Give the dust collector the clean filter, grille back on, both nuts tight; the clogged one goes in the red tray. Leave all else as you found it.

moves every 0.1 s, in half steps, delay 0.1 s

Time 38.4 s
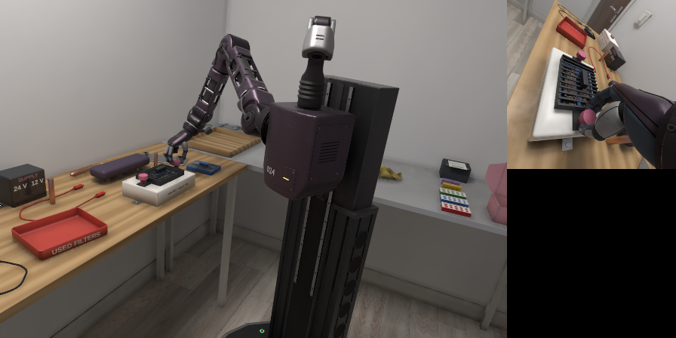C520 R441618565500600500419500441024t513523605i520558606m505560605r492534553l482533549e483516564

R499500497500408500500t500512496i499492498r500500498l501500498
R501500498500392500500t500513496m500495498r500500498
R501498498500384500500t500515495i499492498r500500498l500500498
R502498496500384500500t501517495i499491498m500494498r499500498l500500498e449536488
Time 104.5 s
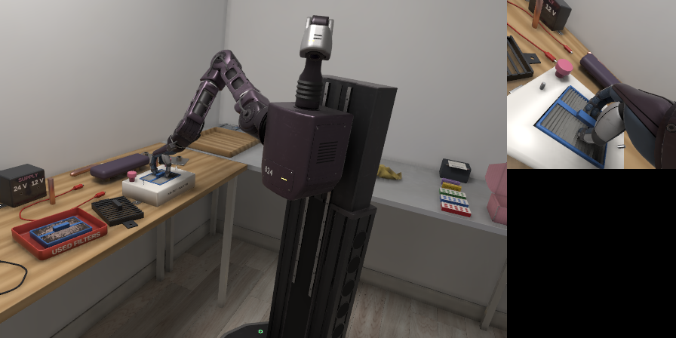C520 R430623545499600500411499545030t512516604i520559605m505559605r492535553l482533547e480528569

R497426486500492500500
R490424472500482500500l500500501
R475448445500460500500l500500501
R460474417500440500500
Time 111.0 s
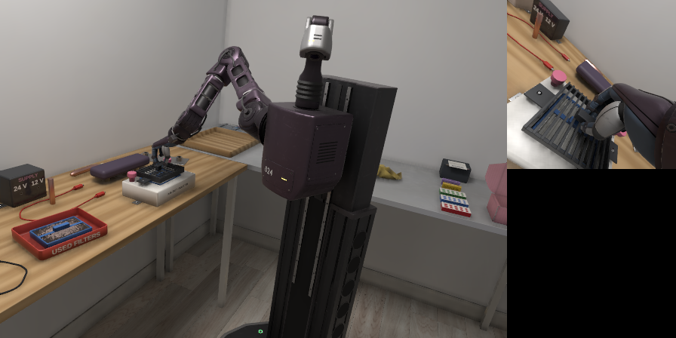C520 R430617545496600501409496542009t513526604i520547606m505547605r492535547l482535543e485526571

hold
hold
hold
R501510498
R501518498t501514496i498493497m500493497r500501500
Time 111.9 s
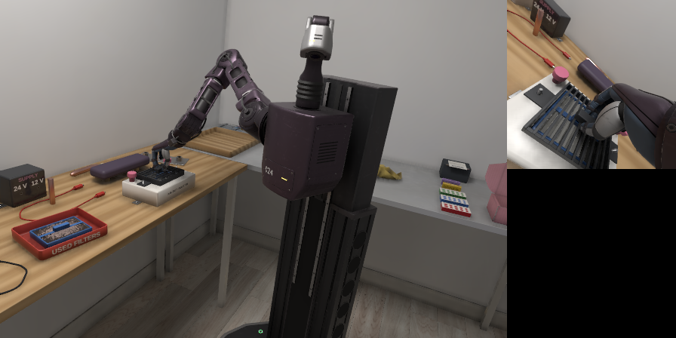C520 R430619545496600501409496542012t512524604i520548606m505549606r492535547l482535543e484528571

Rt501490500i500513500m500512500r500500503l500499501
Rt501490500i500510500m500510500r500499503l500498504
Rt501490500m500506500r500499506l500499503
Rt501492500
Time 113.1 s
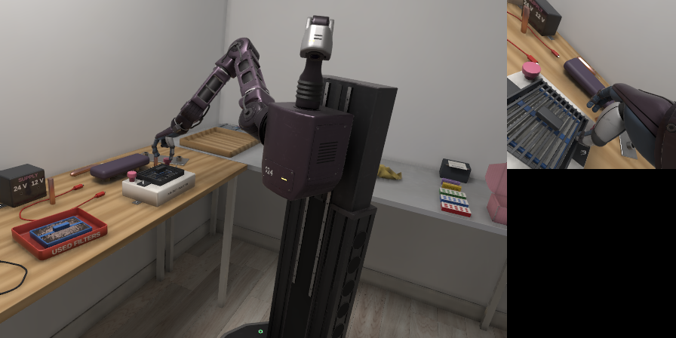C520 R429612566499600500406499535044t513511605i520567606m505568606r492533555l482533548e496518569

R499504539
R498504514l500500501
R499500502
hold
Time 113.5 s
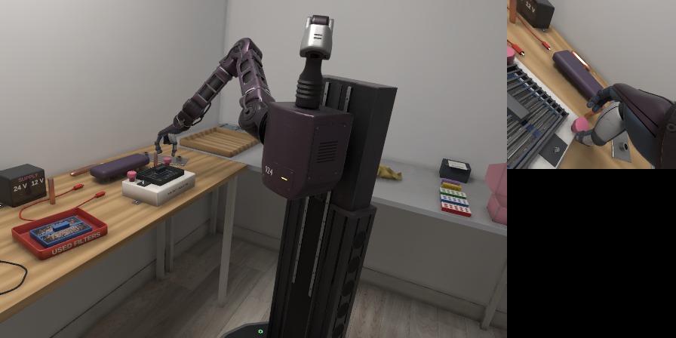C520 R429613571500600499406500534044t513511605i520567606m505568606r492533555l482533550e496518569

hold
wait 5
R500500496
hold
hold
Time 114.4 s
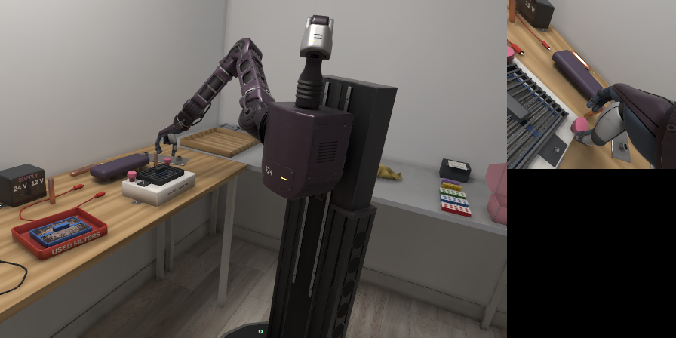C520 R429613571500600500406500534044t513511605i520567606m505568606r492533555l482533550e495518569

hold
R501516503t500501500m500499500
R504530506e507538525
R504536506e507544526
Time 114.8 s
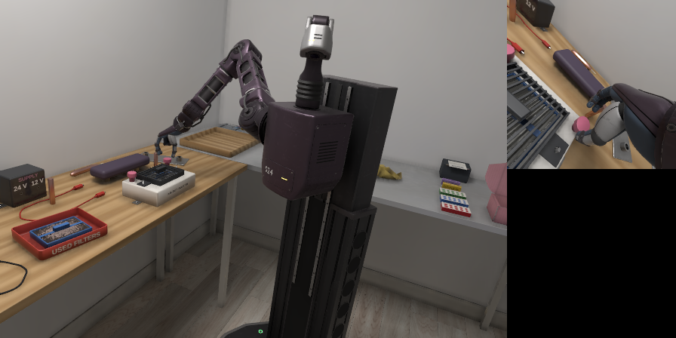C520 R430616572500600500406500534043t513511605i520567606m505567606r492533555l482533550e496522572

R502530501t500505500i500495500m500494500e501536518
R501520498503500499500
Rt500505500i500494500m500494500
R501502498t500505500i500494500m500494500
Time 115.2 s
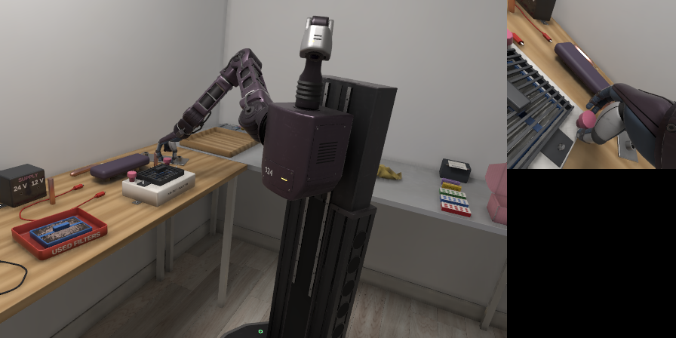C520 R430620572500600500406500534032t513516605i520561606m505561606r492533555l482533550e496527574

Rt500505500i500494500m500494500
Rt500505500i500494500m500494500
Rt499500500i500493500m500499500
Rt500503499i500498499m500498499
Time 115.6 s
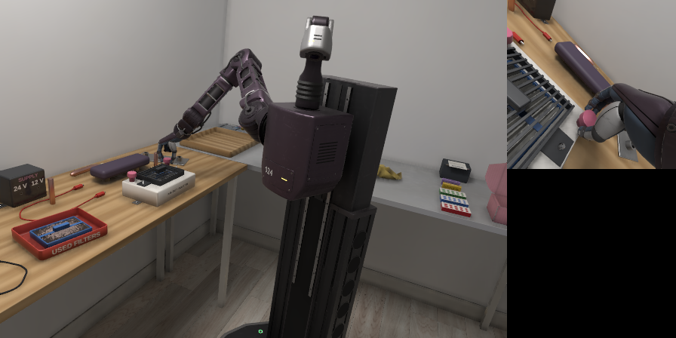C520 R430620572500600500406500534026t512517605i520555606m505557606r492533555l482533550e496527574

Rt501510498i499496499m500495498r500500499
Rt502518496i499495498m500493497r500500497l501500498
Rt501515496
Ri499493498m500493498
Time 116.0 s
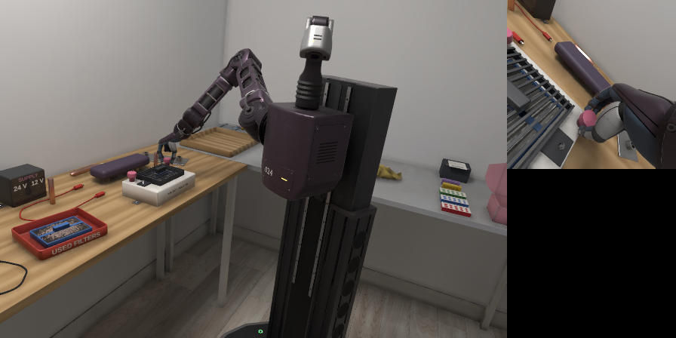C520 R430621572500600500406500534023t513520605i520556606m505556605r492533553l482533548e496527574

R502488496t501514497r500500498l500500498
R505466493i499492498m500492497r500500498
R517460485r500500498l500500498
R533474472
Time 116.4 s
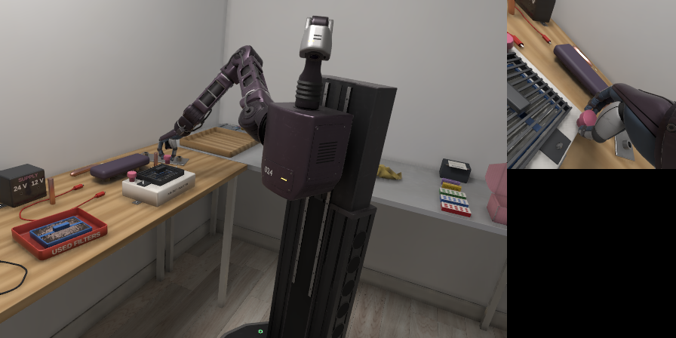C520 R432615570500600501406500534023t513520605i520555605m505556605r492533551l482533546e498522572

R544492466t502515496i499493498r500500498l500501498
R543502468
R531504476
Rr500501499l500501498
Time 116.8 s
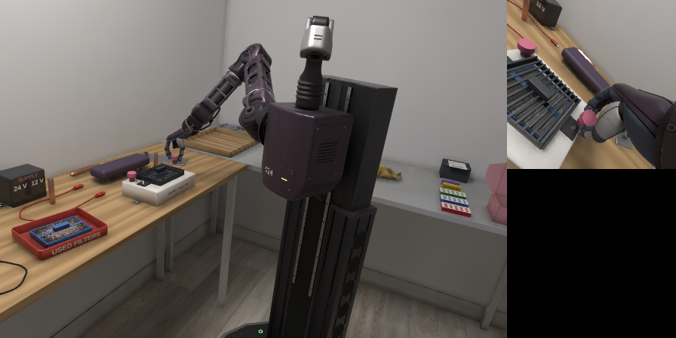C520 R440615565500600500406500534023t513520605i520555606m505556605r492533549l482534544e505522573

hold
hold
Rr500501499
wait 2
R500508496
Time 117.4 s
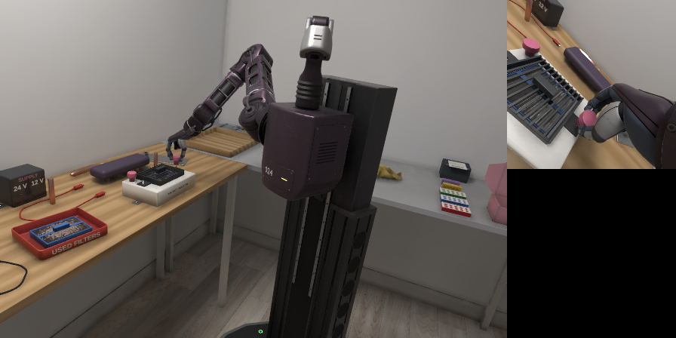C520 R440615565500600500406500534023t513520605i520555606m505556605r492535548l482535543e505522573

R500518496r499501499
R499520497
R501516498e503524514
R502510496
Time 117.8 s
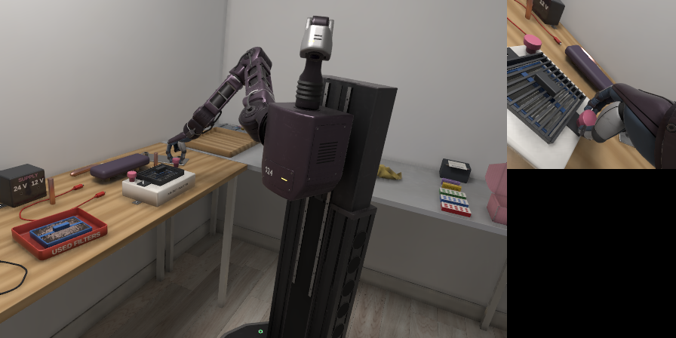C520 R440619565500600500406500534023t513520605i520555605m505556605r491536547l482535543e505526575

hold
Rt501516496i498492498
Rt501518495m500492497
Rt501519495i498490497m500491497
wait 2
R499502497498522499500
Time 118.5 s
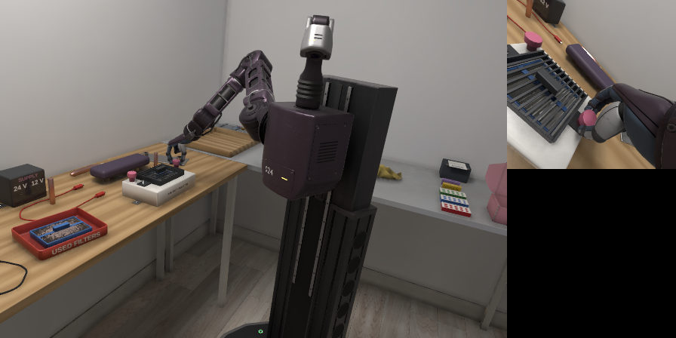C520 R440619565500600500406500534023t513520604i520555605m506556605r491536547l482535543e506527576

R499502497498550499500
R499502497500582500500
R499502497500604500500
R499502497500614500500t503520495m499491497e415528496
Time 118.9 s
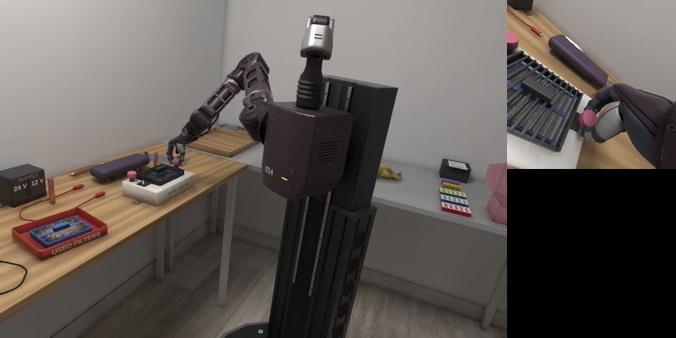C520 R440619565500600500428500570023t512520605i520555605m506556605r491536547l482535543e499532577

R499500497501616498500e398506476
R501502498501618498500e396492464
R502502496503618499500e403490456
R502502496503618499500e417488455
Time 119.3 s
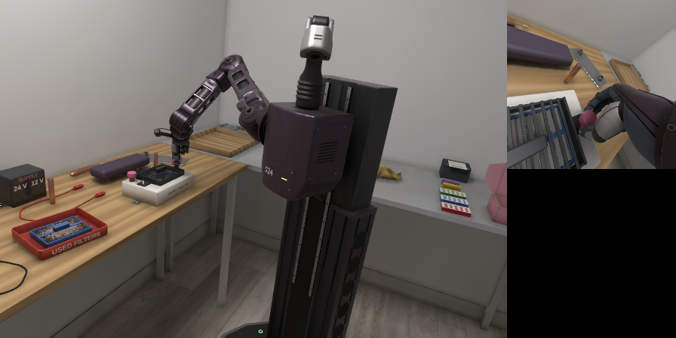C520 R440619565500600500512500599023t512520605i520554605m505555605r491536547l482535543e479531571

R500502496500618500500t505520494i499491497e429490456
R500502496500618500500e440488456
R500502496500618500500e445486454
R499502497500616500500e452488454
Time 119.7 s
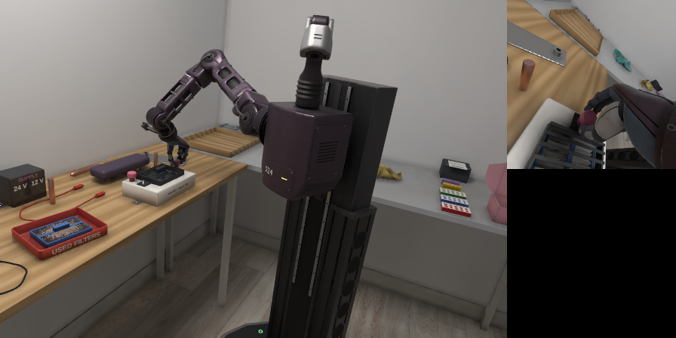C520 R440619565501600500576500565022t513520605i521555605m505556605r491536547l482535543e466528562

R499502497500618500500e455492456
R499502497500618500500e460498460
R497502497501618503500e477506482
R496502498501618503500
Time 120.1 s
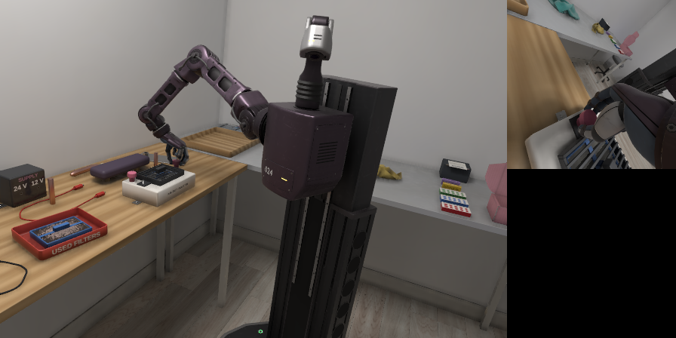C520 R440619565501600500599499488022t514521604i521556605m505556605r491536547l482535543e459527554

R498502499499618502500t502518495
R498502499500616500500
R498502499500618500500
R499502497500620500500
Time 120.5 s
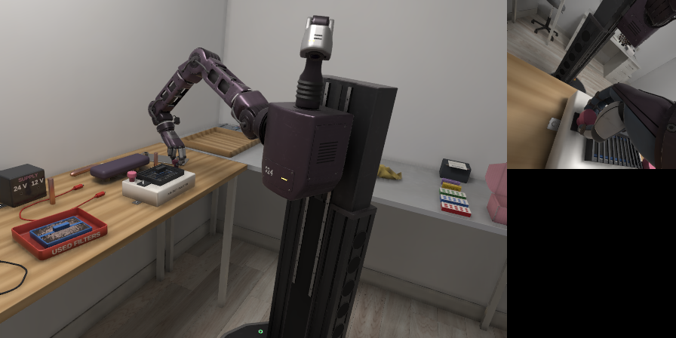C520 R440619565500600500549500413022t515521604i521556605m505556605r491536547l482535543e464528559

R499502497500618500500
R498502499500618500500
R496502498500618500500t500518495i497489497
R498502499501618498500
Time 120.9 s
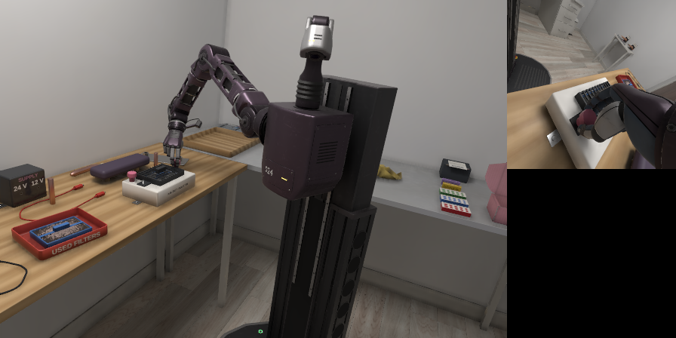C520 R440619565500600499469499405022t515520605i521556605m505555605r491536547l482535543e473522562

R498502499500616500500t500514496i498492498m500493498
R498502499502594501500t500505499i500497499m500498499
R498502499501570498500t500499500i501501500m500502500
R498502499501538498500t500498500i501504500m500504500
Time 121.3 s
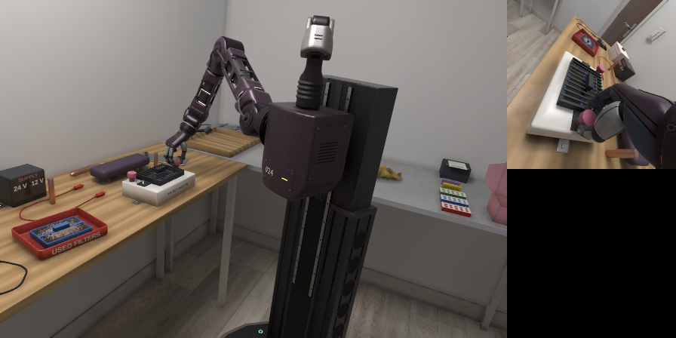C520 R440619565500600500416500446025t515519605i521556605m505556605r491536547l482535543e484517564

R501502498500510500500t500496500i500506500m500505500
R499500497500480500500t499492500i499510500m500509500r500500503l500499503
R500498496500452500500t499494500i499511500r500499503
R498500495500420500500t499498500i499511500r500498506l501498505
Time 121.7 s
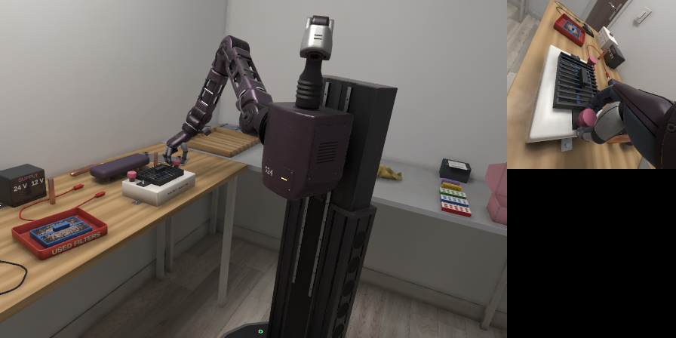C520 R440619565500600500418500442036t514513605i520561605m505563605r491535548l482535544e482517564

R500500496500396500500r500500503l500500503
R502500496500386500500t499501500i500501500r500500503l500500502
R503500499500384500500i500497500l500500501
R503500499501384498500i500496500m501500500r500500502l500500501
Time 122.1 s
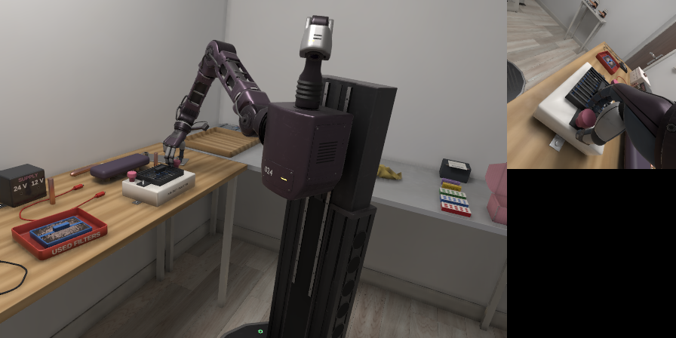C520 R440619565499600499478499402042t513513605i520569605m505566605r491535553l481534548e471524562

R501500498503386499500m501500500
R501500498502386501500l501500501
R501500498500384500500r500499501
R501500498500386500500e466510478
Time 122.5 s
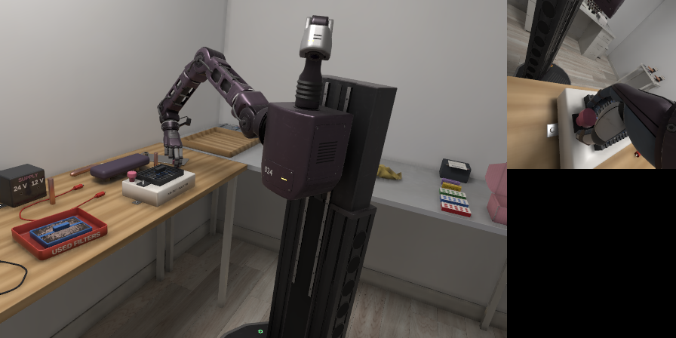C520 R440619565500600500557500418041t513513605i520566605m506565605r491535554l482534549e464529560

R501500498502384501500l500499501
R501498498502384501500e468482457
R501498498502384501500
R501498498501386498500
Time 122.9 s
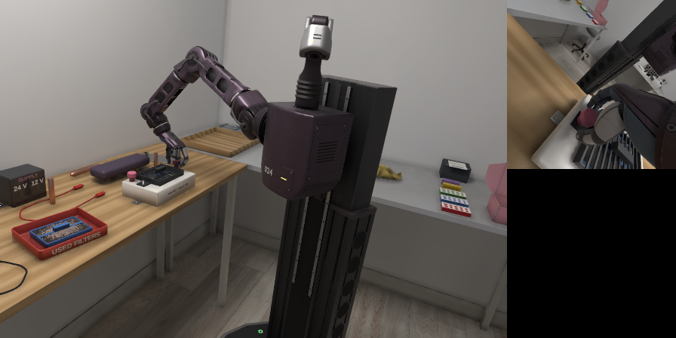C520 R440619565500600500599500488041t513513605i520566605m506566605r491534555l482533550e458525552

R501498498501386498500
R502498501500384500500
R501498498499384502500
R502498496501386503500t497497500
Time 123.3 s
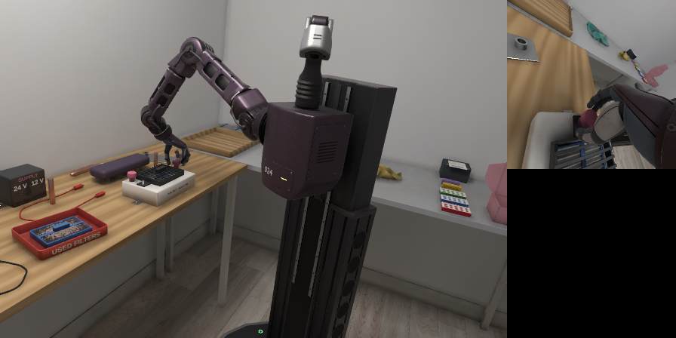C520 R440619565500600500575500566038t515515605i520566605m506566605r491534555l482533550e458518544

R501498498502386501500e509466471
R502498501500384500500t499499500e520472493
R500498500500384500500
R501498498500384500500
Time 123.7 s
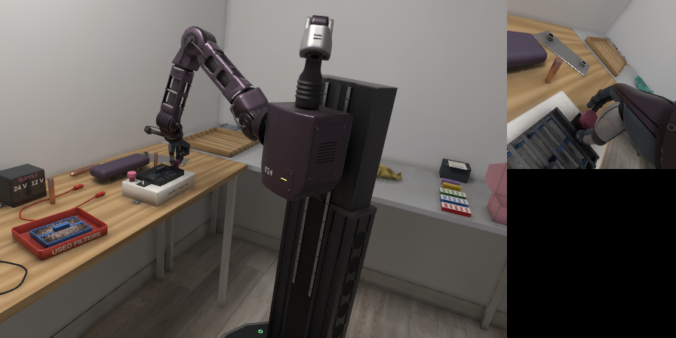C520 R440619565500600500492500600041t512512605i520566605m506566605r491534555l482533550e462511542

R502498496500388500500e576500578
R502498496499404502500t500501500e592510591
R499500497499418502500e592518582
R498498499502428501500t500503500i500498500m500498500e601530580
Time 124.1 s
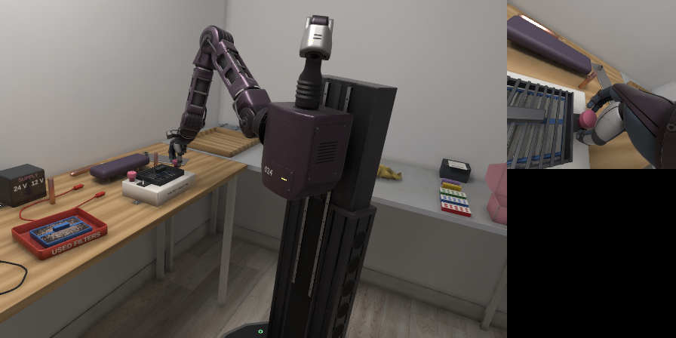C520 R440619565500600499434501575041t512513605i520566605m506566605r491534555l482533550e478512558

R498498499502434501500t500505500i500495500m500495500e614542581
R501498498499440502500t500505500
R499500497499458502500t500505500i500496500m500495500
R499500497502480501500t500505500i500496500m500495500
